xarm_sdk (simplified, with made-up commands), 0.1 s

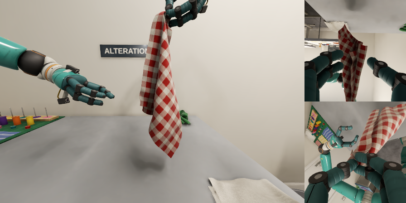R 492 -46 1180, -5 68 -73, -53 -64 -56, 0, tips 0 -5 142, 12 8 145, -12 4 144. L 503 146 973, -9 -90 -42, 100 -9 0, 40, tips 0 29 146, 12 -28 147, -12 -28 146. Base. Head 0 11. Camera 196 0 1020, 98 0 -20, 0 -100 0
right.set_servo_cartesian([492.1, -45.9, 1180.0, -142.6, 23.1, -23.3])
right.set_gripper_position(0)
right.move_thumb(0.0, -4.7, 142.4)
right.move_index(11.5, 7.6, 144.7)
right.move_middle(-11.5, 4.2, 143.8)
left.set_servo_cartesian([503.0, 145.7, 972.6, -179.7, 65.0, 84.8])
left.set_gripper_position(272)
left.move_thumb(0.0, 29.3, 145.7)
left.move_index(11.5, -28.1, 146.6)
left.move_middle(-11.5, -28.2, 146.4)
base.move(0.0, 0.0, 0.0)
head.move(-0.1, 11.4)

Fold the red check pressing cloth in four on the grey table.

right.set_servo_cartesian([491.9, -45.9, 1180.3, -142.6, 23.1, -23.2])
right.move_thumb(0.0, 14.3, 130.4)
right.move_index(11.5, -8.9, 137.3)
right.move_middle(-11.5, -8.8, 136.8)
left.set_gripper_position(269)
left.move_thumb(0.0, 29.8, 145.7)
left.move_index(11.5, -28.6, 146.6)
left.move_middle(-11.5, -28.7, 146.5)
base.move(-0.2, 0.0, 0.0)
